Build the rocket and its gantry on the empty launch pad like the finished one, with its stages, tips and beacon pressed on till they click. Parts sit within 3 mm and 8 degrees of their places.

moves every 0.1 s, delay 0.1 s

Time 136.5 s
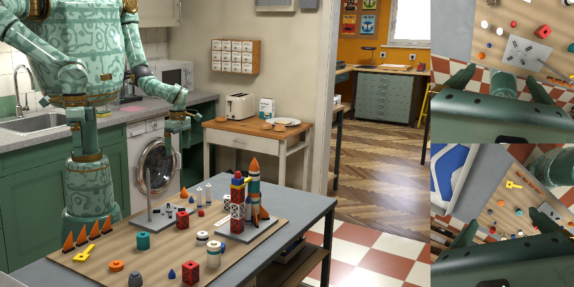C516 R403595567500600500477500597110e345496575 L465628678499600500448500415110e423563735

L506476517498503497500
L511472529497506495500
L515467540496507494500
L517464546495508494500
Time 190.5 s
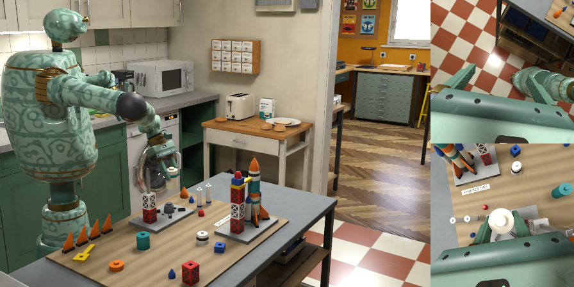C516 R459648651539587471443498418043e437568599 L390624808547587484467501406110e294588802

R490532518
R495528509
R498521503
R499514500
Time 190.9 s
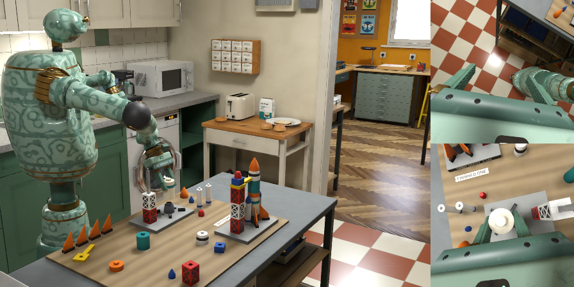C516 R456661657538588471442498418043e438578610 L390624808547587484467501406110e294588802

hold
R500501500
hold
hold
R500501499
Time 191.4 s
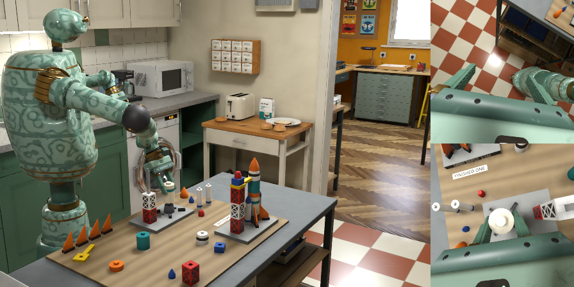C516 R456664657538588471443498418043e438580610 L390624808547587484467501406110e294588802

R500503499
R500505499
R499506500
R499507500
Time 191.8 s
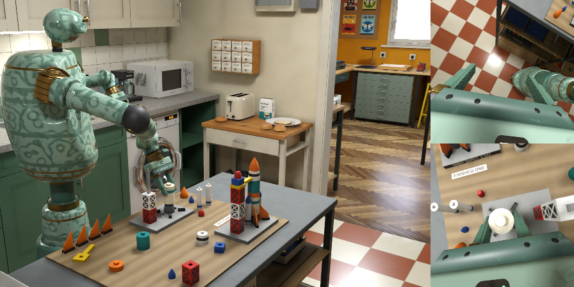C516 R456665657538588471442498418043e437581610 L390624808547587484467501406110e294588802

R500508499
R501507499
R501509498
R502512498
